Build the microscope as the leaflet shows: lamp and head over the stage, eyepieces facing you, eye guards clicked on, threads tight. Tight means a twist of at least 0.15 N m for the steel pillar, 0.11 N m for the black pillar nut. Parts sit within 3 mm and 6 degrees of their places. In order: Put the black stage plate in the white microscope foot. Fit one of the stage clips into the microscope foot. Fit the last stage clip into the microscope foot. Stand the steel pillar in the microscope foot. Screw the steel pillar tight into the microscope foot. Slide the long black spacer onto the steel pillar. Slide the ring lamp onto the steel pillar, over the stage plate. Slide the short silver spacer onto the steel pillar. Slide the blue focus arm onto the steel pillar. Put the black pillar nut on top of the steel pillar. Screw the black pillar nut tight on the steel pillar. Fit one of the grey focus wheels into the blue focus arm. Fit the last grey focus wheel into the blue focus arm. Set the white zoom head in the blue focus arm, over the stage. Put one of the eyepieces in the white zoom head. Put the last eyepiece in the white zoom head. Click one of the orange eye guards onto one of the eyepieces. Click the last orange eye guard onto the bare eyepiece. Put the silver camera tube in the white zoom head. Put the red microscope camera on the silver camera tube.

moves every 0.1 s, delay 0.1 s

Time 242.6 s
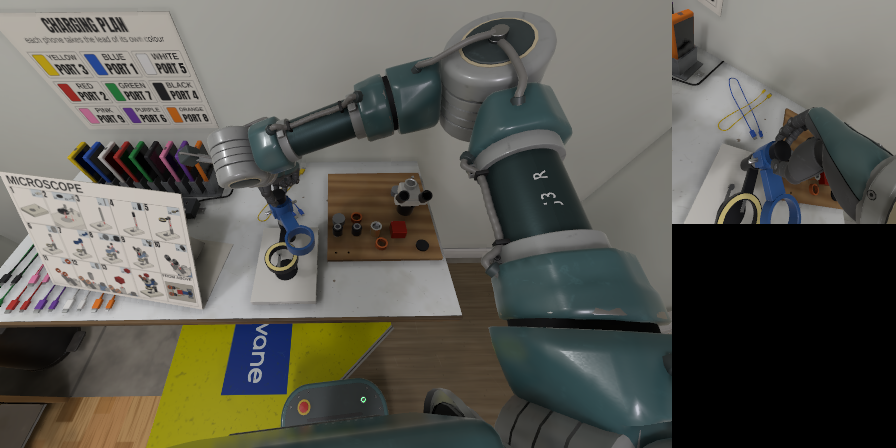C555 R472608348499600501530500595025t515524624i524563626m506565625r490542557l478541552e542535322 E494555

R499501500499557499500t501511498
R499501500499557499500t502514497i499493498m500494498e470533499
R499502500500551499500t502515497m500493498e476522497
R500502500500538499500t502514497e483501495
R499501500500524500500t501513497m499494498
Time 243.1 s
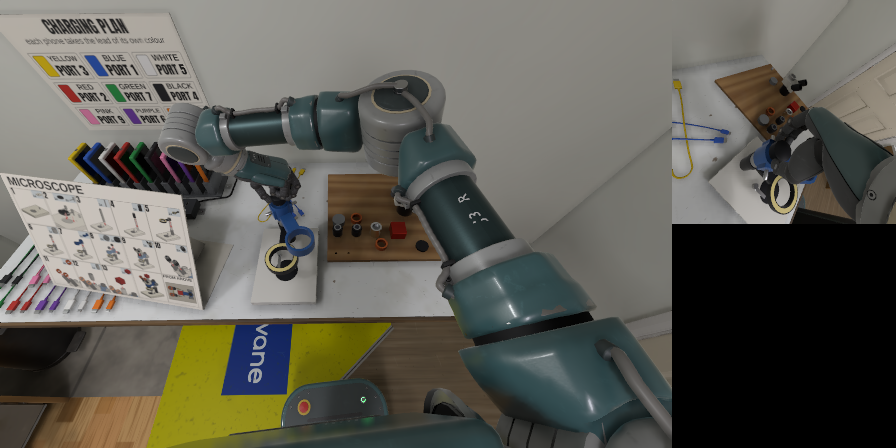C555 R473609348501600500597499522025t515524624i525563625m507565625r490543556l478542551e523547321 E494555

R499501501500511500500t501511498i498494499e498495499
Rt500510498m500495498
Rt500509498
Rt500507499i499496499m500497499
R498502500499499501500t500505499i500497499m500498499
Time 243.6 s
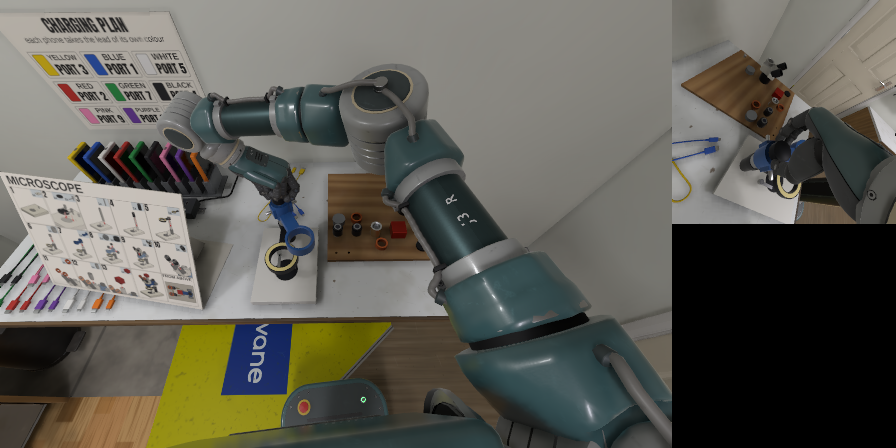C555 R473608348502600500600498501026t515524624i524563626m506565625r490543556l478542551e519545320 E494555

R499502500499496501500t500501500i500499500m500499500
R499501500500490501500t500499500i500501500m500501500e513502504
R499501500500482501500t499499500i499501500m500502500
R499502501499471500500t499498500i499502500m500502500e521504506
R499502501500457500500t499498500i500502500m500503500
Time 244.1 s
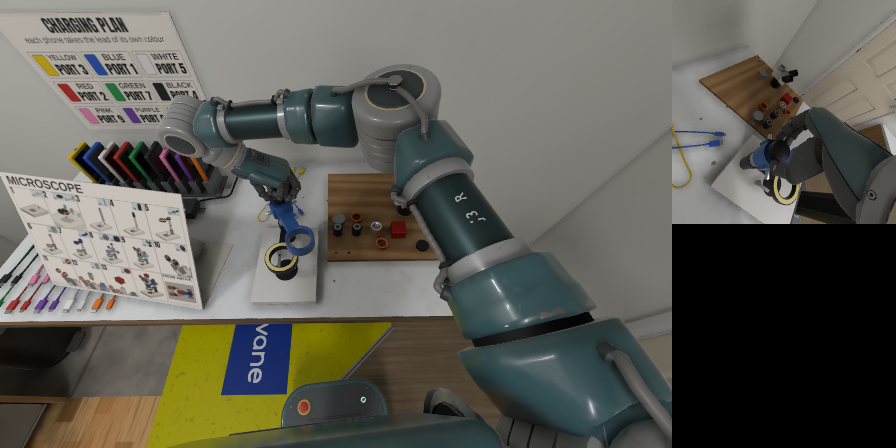C555 R473608348500600499596500528031t515521625i524566626m506567625r490543556l478542551e524546322 E494555

R499502502500448501500t500495500i500508499m500506500r500499502l500499502
R499501502500445500500t500498500i500509499r500497503l501498503
R498502502500445500500t500501500i500506499r500498506l501498506e544484502
R498502501500445500500i500501500r500499504
R499501501500445500500r500500503l500500503e552490497
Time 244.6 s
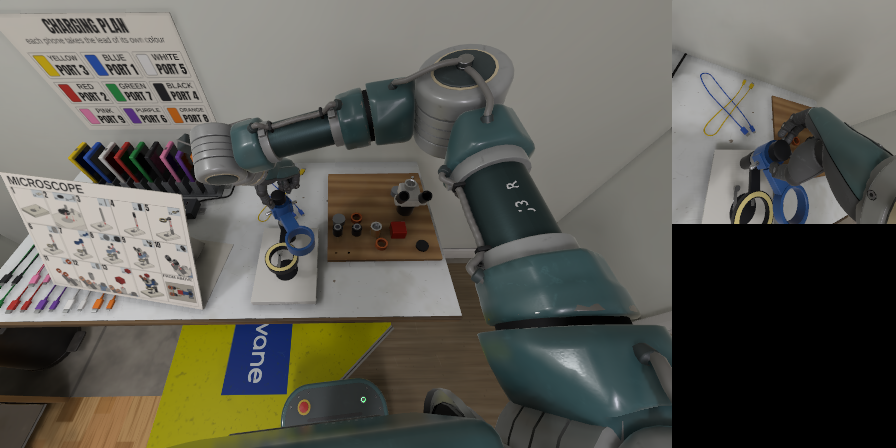C555 R473608348500600499527501596039t515520625i524575625m506573626r490540562l479539557e545540323 E494555

R499501502499445500500i500498500r500500502l500500502
R498501502499446501500i500499500r500500502e551500493
R498502501499449501500r500500502
R499502501500452501500r500500502l500500501e535502492
R499502502499458501500
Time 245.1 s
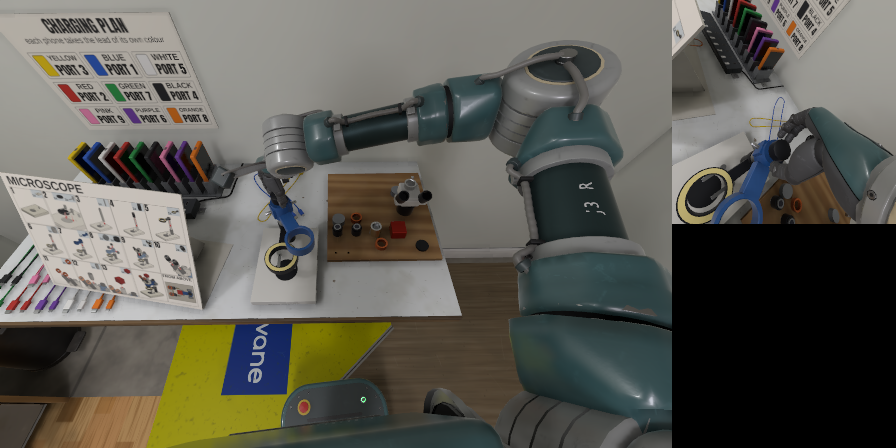C555 R472608347501600499435501576038t515520625i524573625m506573626r490540565l478539559e566540320 E494555

R499501502499463501500
R498502502499465501500
R498501503500466501500
R498502503500466501500e505528501
R498502501499465500500
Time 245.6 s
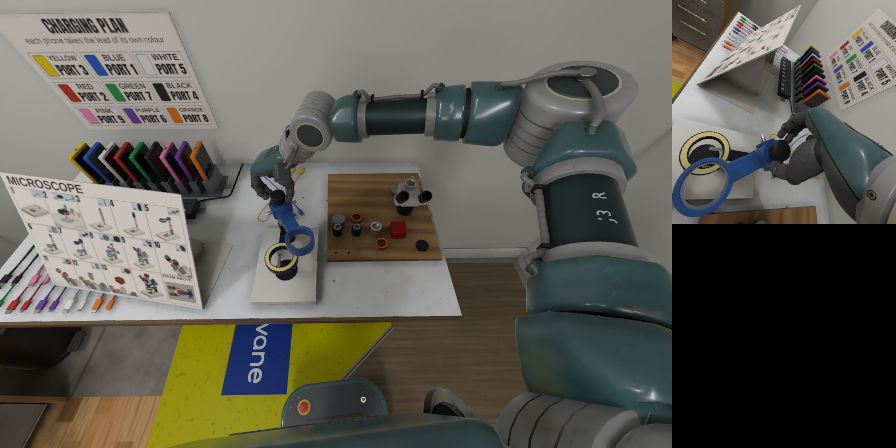C555 R472608348500600500403500525038t515520625i524573625m506573626r490540566l478539559e571544320 E494555

R498502500499460500500
R498501501500453500500e478545504
R499502501500448500500
R500504500500446500500
R498501500500451500500e456495505
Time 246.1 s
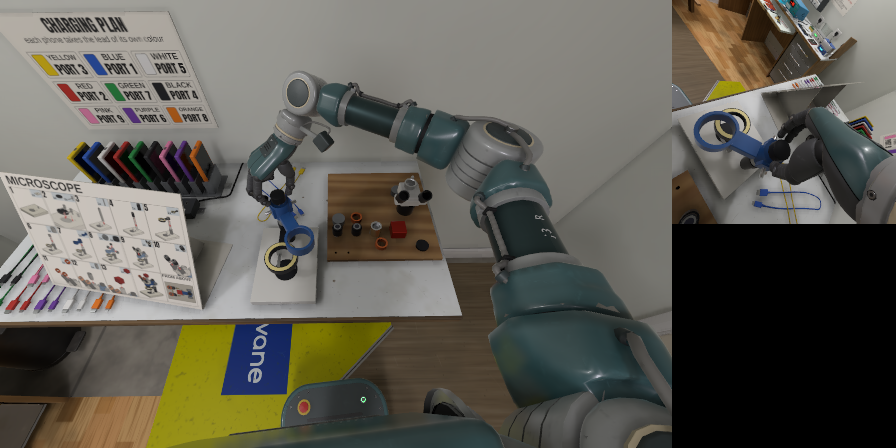C555 R472608348499600500423499436038t515520625i524573625m506573626r490540566l478539559e554563323 E494555

R498502500500464499500
R499501502500479499500
R500502502500491499500
hold
R499502501
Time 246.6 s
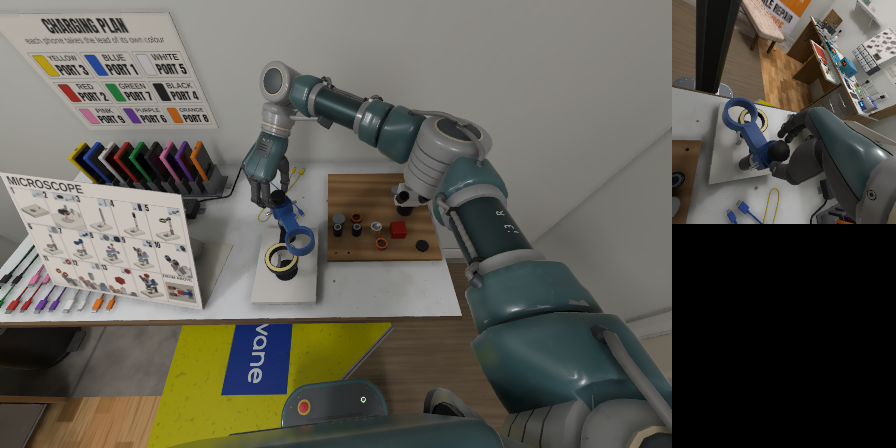C555 R472608347499600499451499413038t515520625i524573625m506573626r490540566l478539559e543562324 E494555

hold
R499502501500502499500t500506500i500495500m500495500
R499502502500504499500
R499502502500511500500t500501500i500495500m500494500e515497501
R498502501500520500500t500503499i500499499m500499499
R499501501501532500500t501509498i499497499m500498499r500500499l501500499
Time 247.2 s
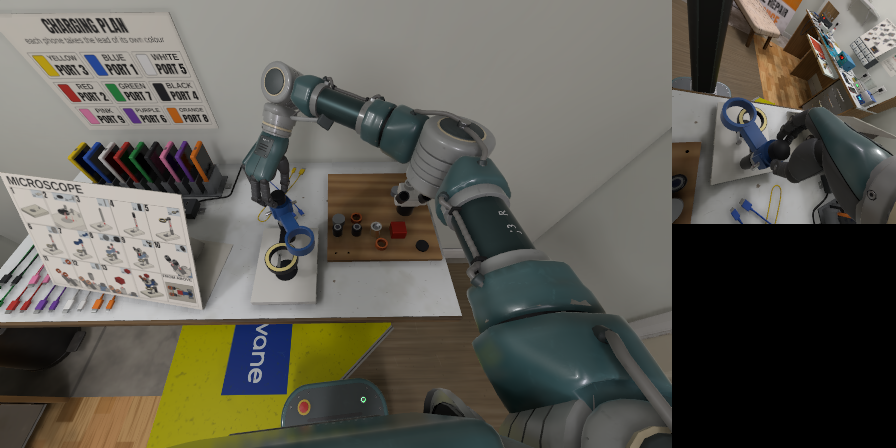C555 R472608348500600499444499417031t515523625i524568625m506568626r490540566l478539559e546561324 E494555

R499502502501545500500t502517496i499495499m500495498r500500497l501500497
R499501501500550500500t503520494i499492498m499493497e550493492
R498501501500548501500t502518495m499493497r500500497l501500497e542482492
R498501501500545501500t502519495i499490498m500491497r500500497
R498501501500541501500l500500498
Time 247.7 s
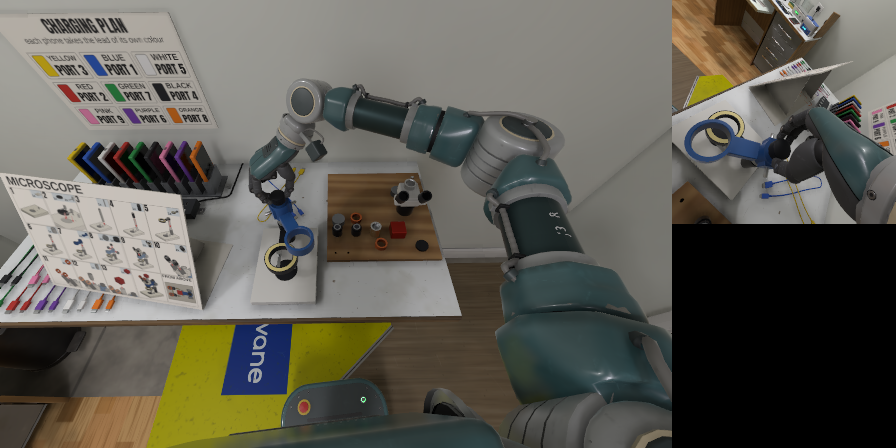C555 R472609348501600500401501489026t514526624i524567625m506567624r490540562l479539556e569557321 E494555

R498501501500538500500r500500497l500500498e515471495
R499501501500537500500l500500498e508479497
R499501501500538500500r500501497l500501498e505493498
R499502501500540500500
R499501501500543499500
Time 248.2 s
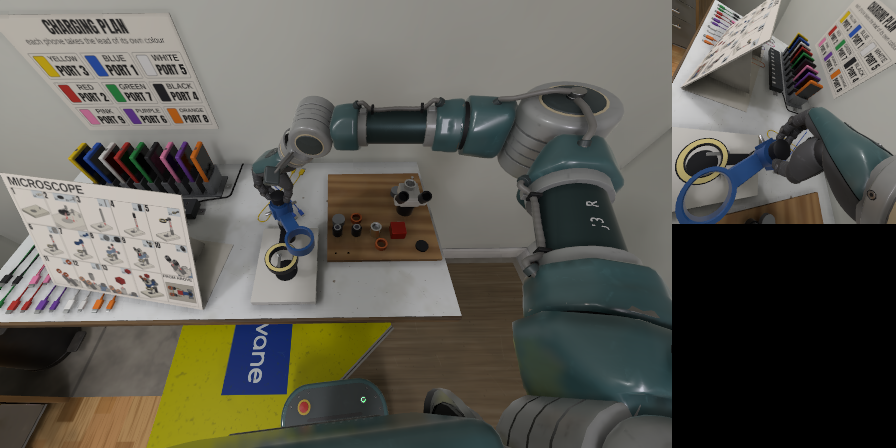C555 R472608348500600499418500557026t513526624i524566625m507566625r490540558l479540553e571548320 E494555

R499501502500548499500t504519495m499492497r499501499l500501499
R499502502500552499500
R499501501501555499500
R499501502501556499500r500502499l500501499e455499506
R499501502500556499500
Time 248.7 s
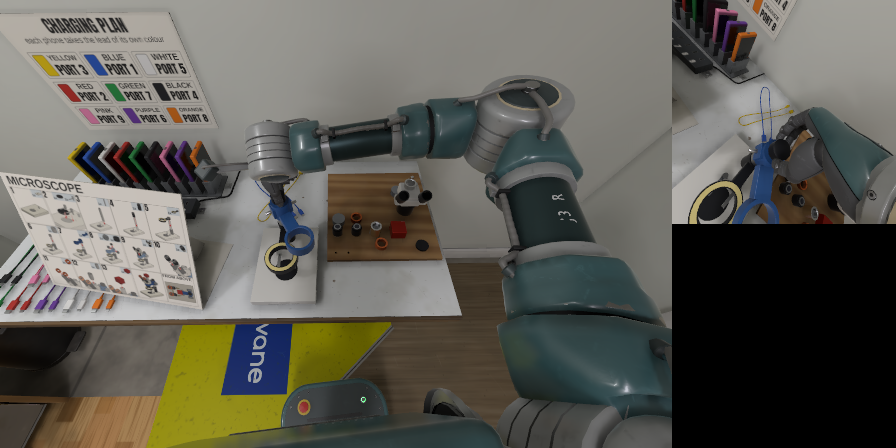C555 R472608348499600499496501600026t514526624i524566625m506566625r490541557l478541552e552549324 E494555

R499501501499557498500e452498501
R499502501499557498500e451482497
R499502501500556498500e454474493
R499501501500556499500
R499501501499554499500
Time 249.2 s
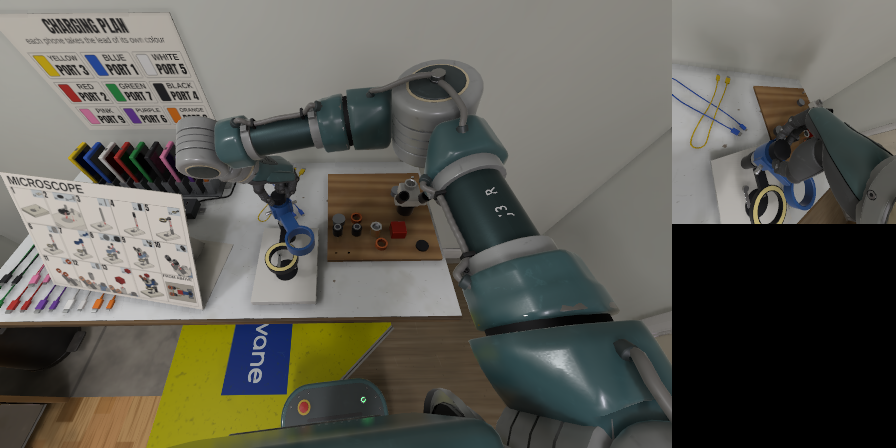C555 R473608348499600500584501554026t513525624i524566625m506566625r490543556l478542551e527545322 E494555

R499501500498542499500e479507496
R499501500499528499500e489494496
R499501501499514499500
R499501501
hold
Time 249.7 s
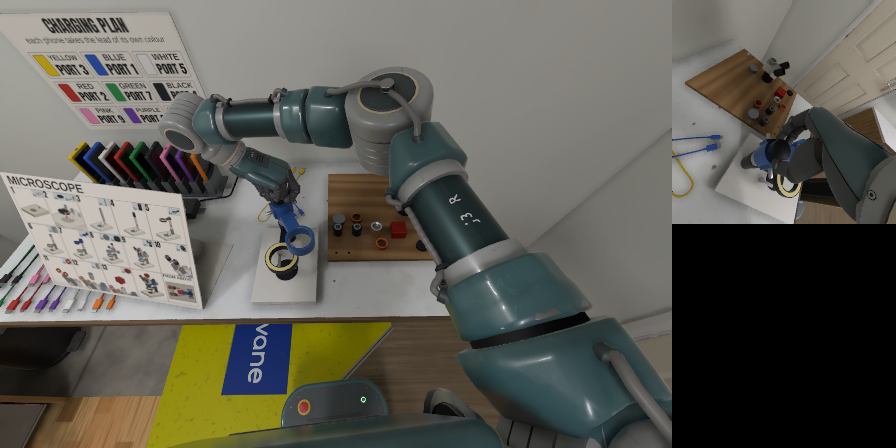C555 R473609348500600499600500501026t514526624i524566625m506566625r490543556l478542551e520546321 E494555

hold
R499501501500498500500t503514497i499494498m500495498
R500501501500493500500t501504499i500498499m500498499
R500502501500484500500t500499500i500501500m500501500e513500504
R499502502500475500500t499499500i500501500m500502500e518502505
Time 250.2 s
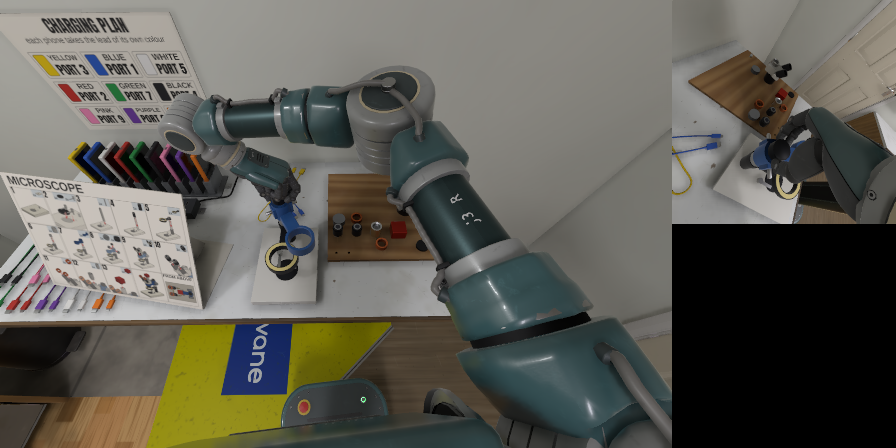C555 R473609348500600499599500513028t515524624i524567625m506566625r490543556l478542551e522546321 E494555

R499502502499462500500t499499500i500502500m500503500e527501506
R499501501499450500500t499499500i500503500m500503500
R499501501500445500500t499497499i500504500m500504500
R499501501500445500500
R498502501500445500500i500503500r500499501l500499501e548486501
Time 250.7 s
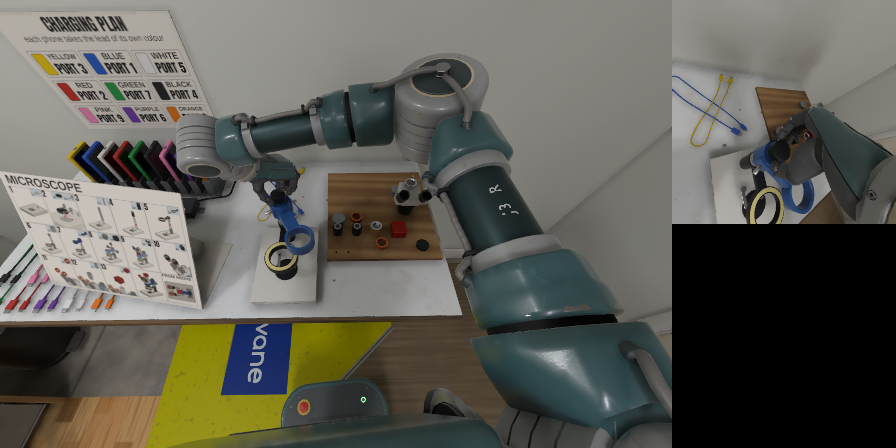C555 R473608348500600499552501585036t514520624i524571625m506572625r490543556l478542551e539542324 E494555

R498502501500445500500t501500500m500501500r500500503l501498504
R498501501500444500500t501501501r500499504l500499503e553494496
R498502501499445501500m500501501r500498507l501498505
R498502501499448501500l500500503e546501492
R498502501499451501500r500499505l500500503
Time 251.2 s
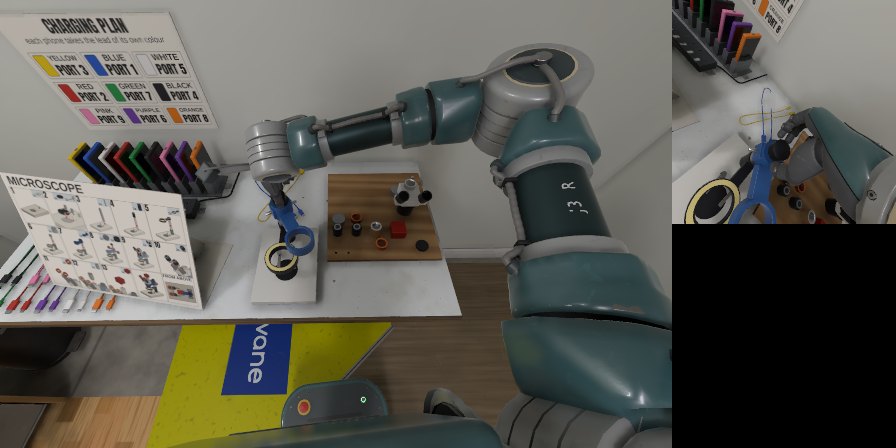C555 R472609348501600499454501589038t515520625i524573625m506573625r490540563l478540557e562541321 E494555

R498501501499456501500r500500502l500500502e529499492
R499502502499461501500r500500502
R498501503500465501500r500500501
R498501503500466501500l501500501
R498502502499466501500e505524501
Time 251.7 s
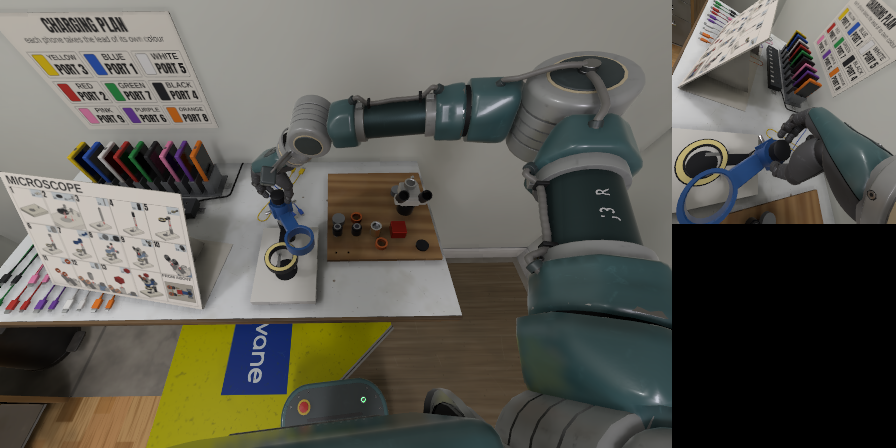C555 R472608348501600500406501535038t515520625i524573625m506573626r490540566l478540559e570543320 E494555

R498502501499465501500l500499501e502538502
R498502500500462500500e492548503
R499502500500455500500e480543504
R499502501500449500500
R499502501500446500500l501500500
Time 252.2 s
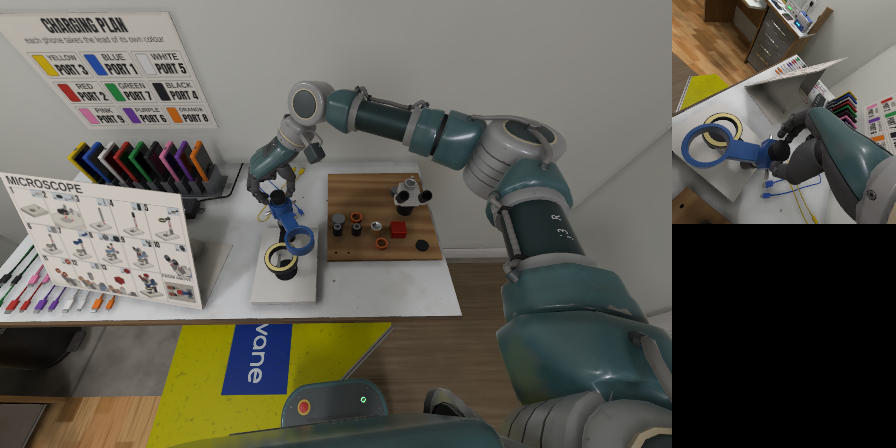C555 R472608348500600500409500459038t515520625i524573625m506573626r490540566l478539560e561563322 E494555

R498502500500448500500e454497506
R498502500500460499500
R499501501500474499500
R499501502500488499500e489493501
R499501502
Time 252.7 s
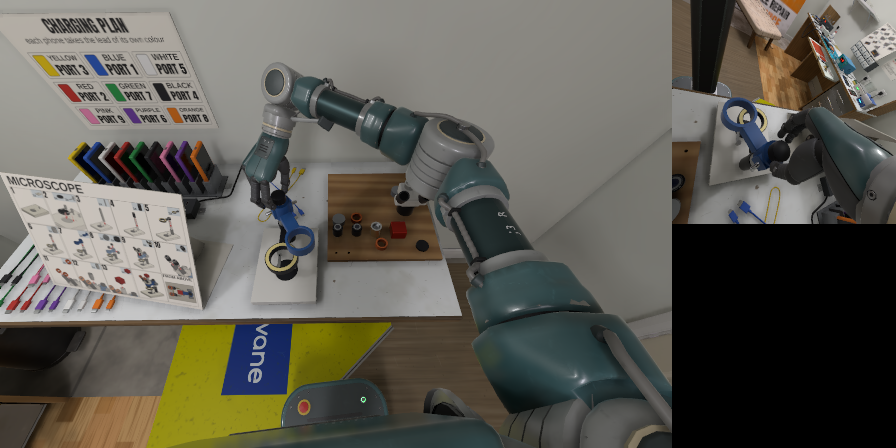C555 R472608347499600499450499413038t515520625i524573625m506573626r490540566l479539560e543562324 E494555

hold
hold
hold
R499502501500503499500t500502500m500498500
R499502502500507500500t500506500i500496501m500494500
R499502502500515500500
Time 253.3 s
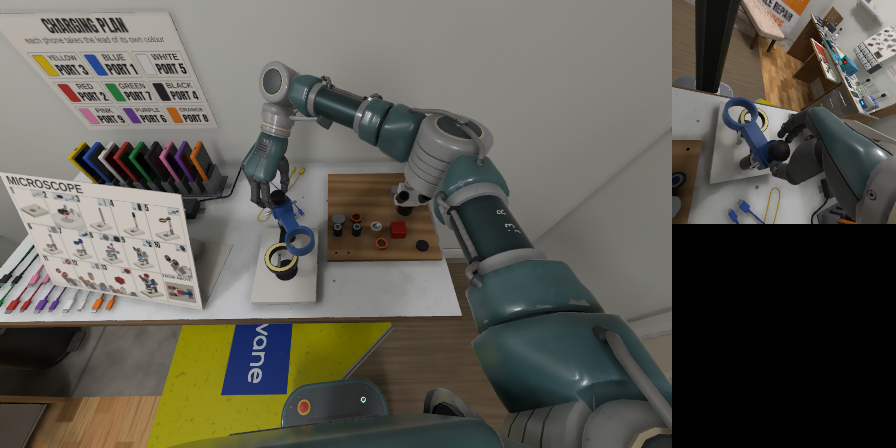C555 R472608348500600499448499415036t515521625i524573625m506572626r490540566l479539560e545561324 E494555

R498501501500525500500t500501500i500495500m500495500
R499501501500539500500t501503499i499498499m500499499e545499496
R499502501500549500500t502511497i499496498m500496498r500500498l500500498
R499501501500550500500t502518495i499493498m500494497r500500497l500500497
R499501501500547500500t502519495i499491498m500492497r500500497l501500497e538480492
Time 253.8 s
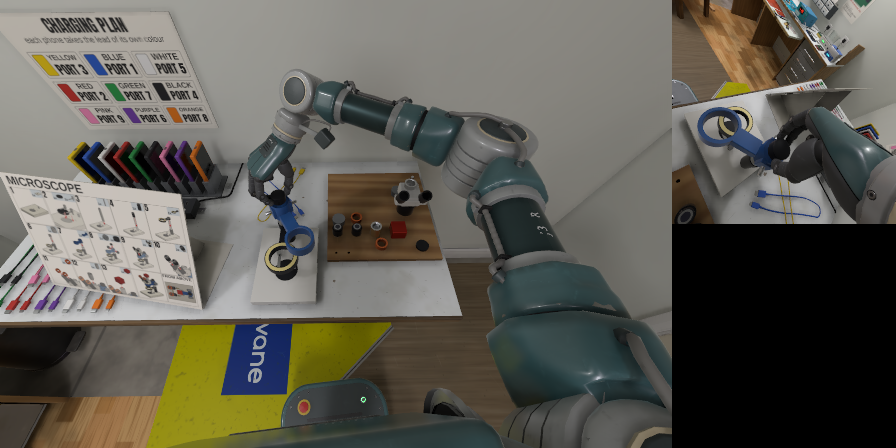C555 R472608348501600499407501464026t514526624i523568625m506566625r490540565l479539559e564560322 E494555

R498501501501543501500r500500497l501501497
R498500501501540501500t503518495r500500497e520471494
R498501501500538501500t503519495r500500497l500500498
R498501500500538500500r500500497l500500498e505491498
R499501500500540499500l500500498
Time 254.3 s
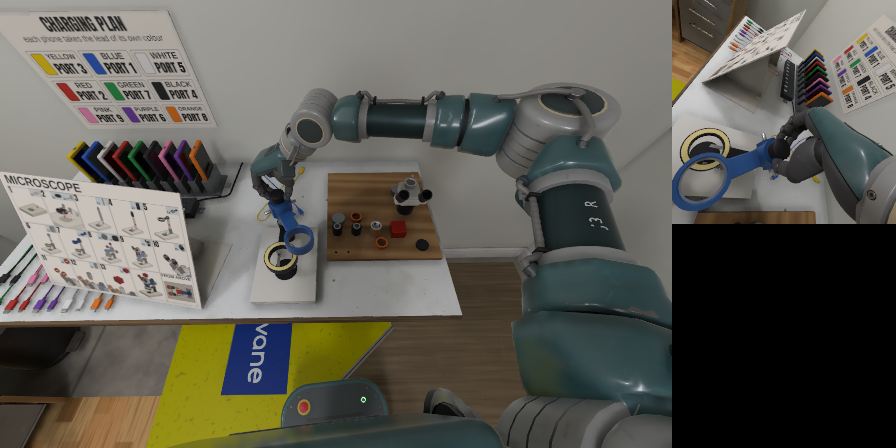C555 R472608348500600500408500539024t514526624i524567625m506565624r490540560l479540554e571548320 E494555

R498501501500542500500r500501497l500501498
R498501501500545500500
R498501502500550500500
R498501502500554499500t504518495r500501499l500501499
R498501502500556499500e456499507
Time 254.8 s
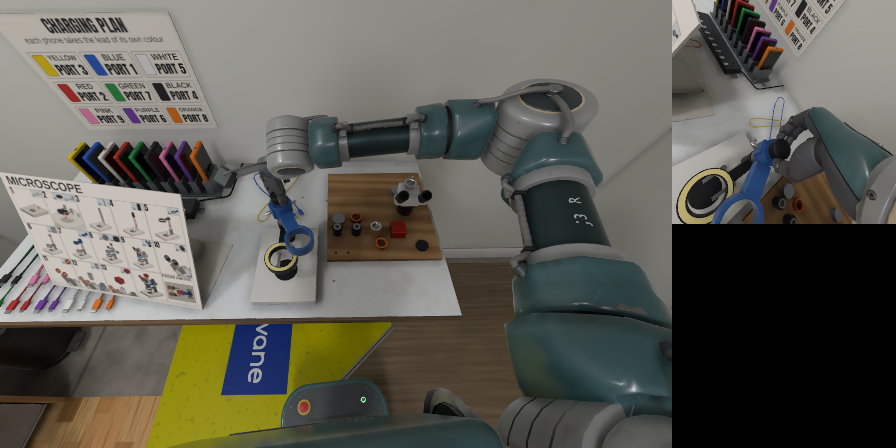C555 R472609348499600499468501595024t513527624i524567625m506565624r490541557l479541552e559550323 E494555

R499501502501556498500
R499501502500556498500t505519495r499501499e452502503
R499501501500557499500
R499502501500557498500
R499501502500556498500
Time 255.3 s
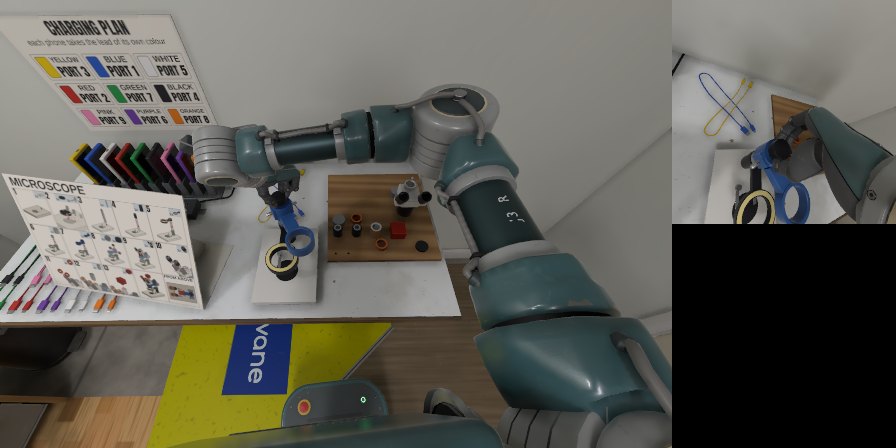C555 R473610348499600500566501575024t513527624i523567625m506565624r490542556l478541551e534555324 E494555

R499501502499556499500
R499501501499547499500e471474493
R499501501499534499500e482481494
R500500501499519499500
R500501502499508499500
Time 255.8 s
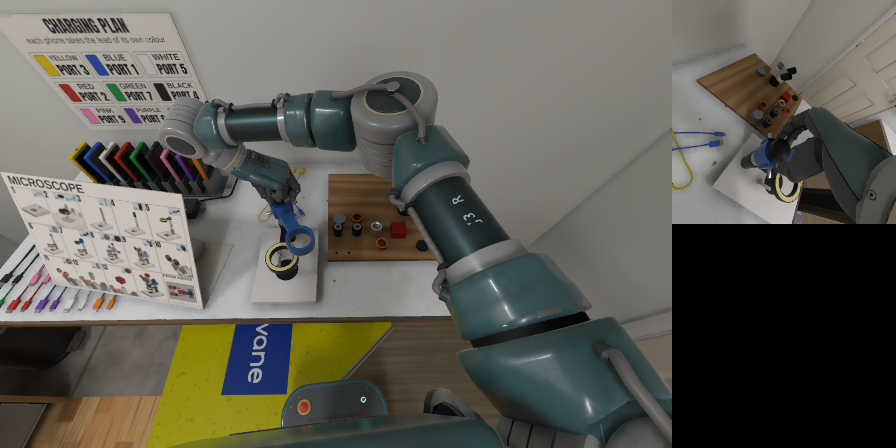C555 R473609348500600500600500504024t513527624i523567625m506565624r490542556l478541551e521546321 E494555

hold
Rt506518495i499492498r500501499
Rt505517495
R500501502499498500500t502508498i500497499m500497499
R500501502499495500500t499500500i500501500m500501500r500499500
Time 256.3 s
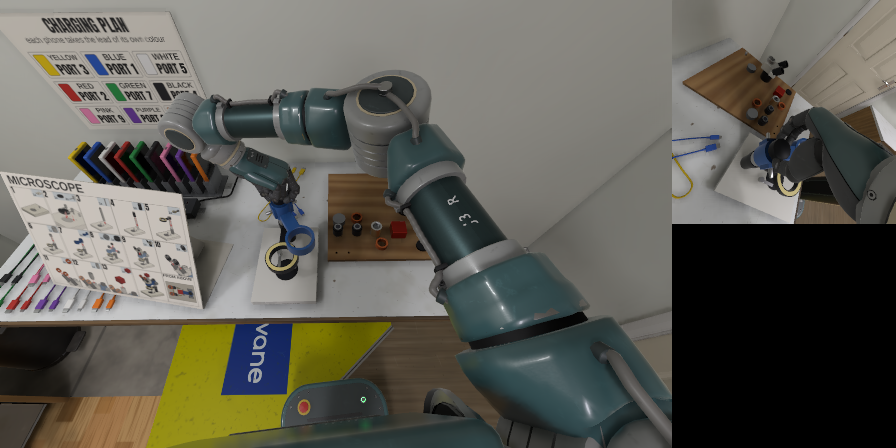C555 R473609348500600500600500501024t514527624i524567625m506565624r490543556l478541551e520547321 E494555

R500501502499487500500t500499500
R500501502499478499500t500499500i500502500m500502500e515499504
R500502501499465499500t500499500i500503500m500502500e525503506
R499502501500453500500t500498500i500504500m500504500
R499501501500447500500t500497499i500503500m500505500r500498503l500500503
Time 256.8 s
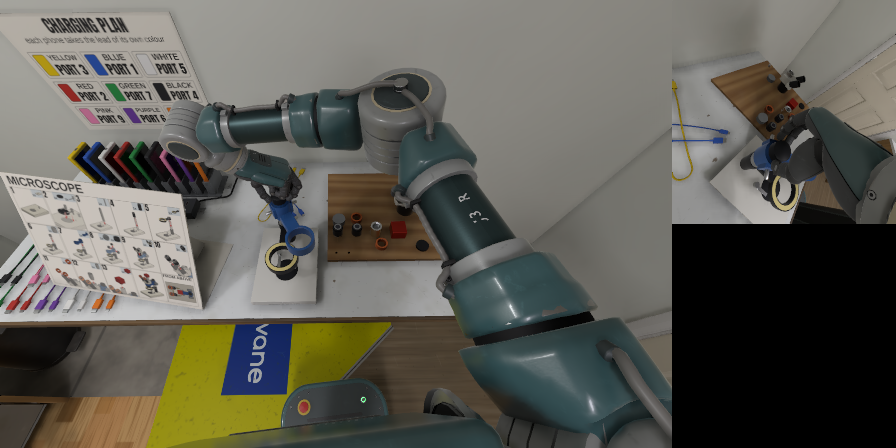C555 R473609348500600499594500535031t514523624i524569625m506568625r490542556l478541551e526547322 E494555

R499501501500445500500t501497499i500502500r500499506l500499503
R499501501499444500500t501498500m500502501r500499505l501498506
R499502501499444500500t501500501m500501501e550487499
R498502501500445500500i500501500r500500502l500500503
R498501501500445500500r500500502l500500502
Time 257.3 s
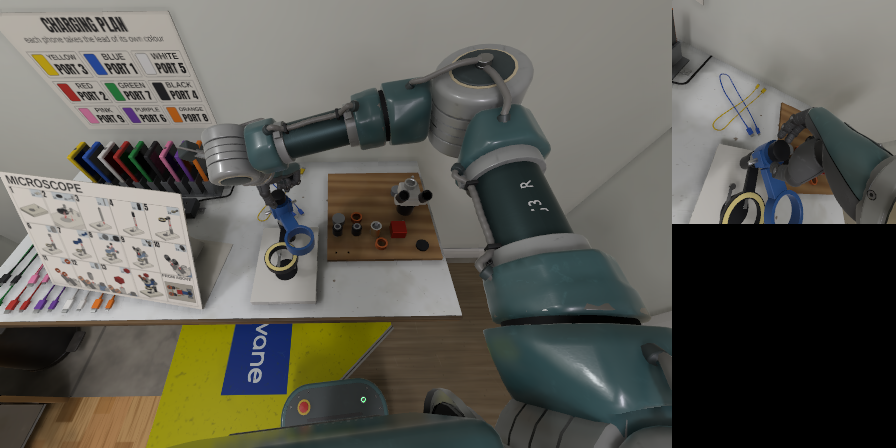C555 R473609348500600499519501598039t515519624i524572625m506573625r490540562l479539557e547541323 E494555

R498502501499447500500r500500502e550500492
R498502501499450501500r500500502
R498501501499454501500r500500502l500500501
R499501502499460501500e522500494
R499502502499464501500r500500501
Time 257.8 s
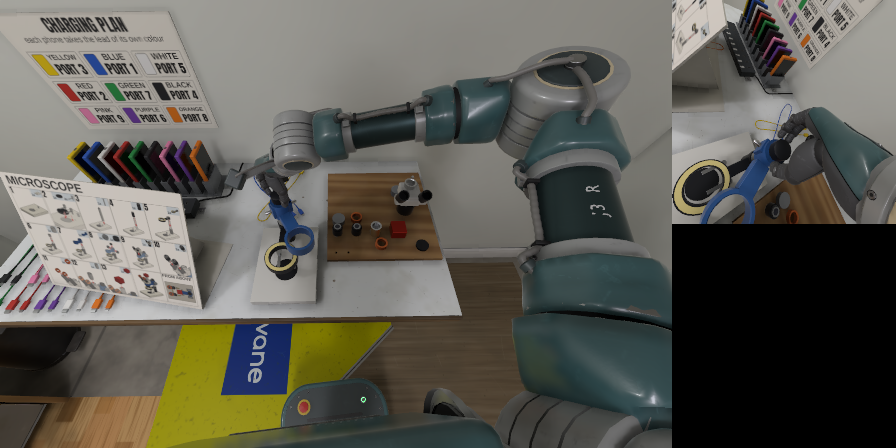C555 R472608348501600499425501566038t515520625i524573625m506573626r490540565l478539559e569541320 E494555

R498502502500465501500
R498502503500466501500
R498501502499466500500
R498501501499464500500
R498502500500457500500
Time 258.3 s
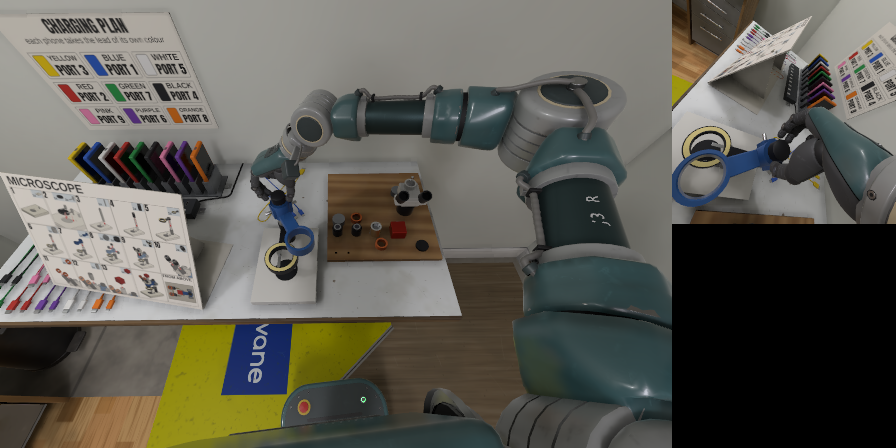C555 R472609348501600499401501514038t515520625i524573625m506573626r490540566l478539560e570548320 E494555

R499502500500450500500e472548505
R499502500500446500500
R500504501499447500500
R498501501500456500500e459491505
R498502500500469499500
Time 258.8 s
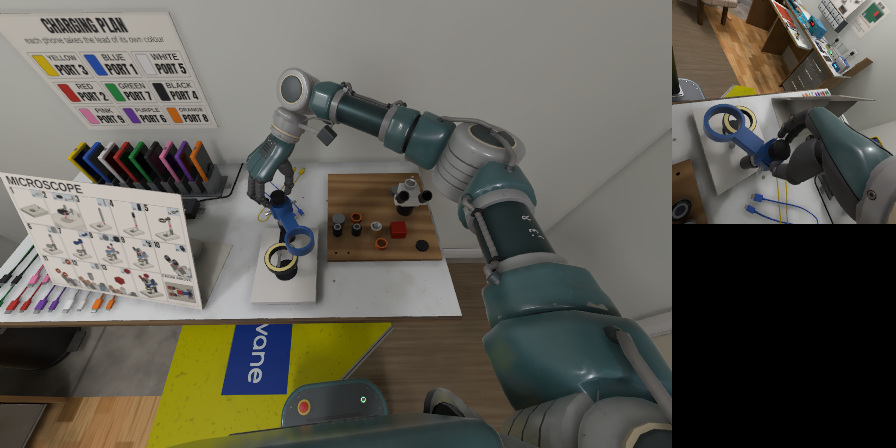C555 R472609347499600499434498425038t515520625i524573625m506573626r490540566l478539560e548563324 E494555

R500501501500484499500
R499502502500495499500
hold
hold
hold
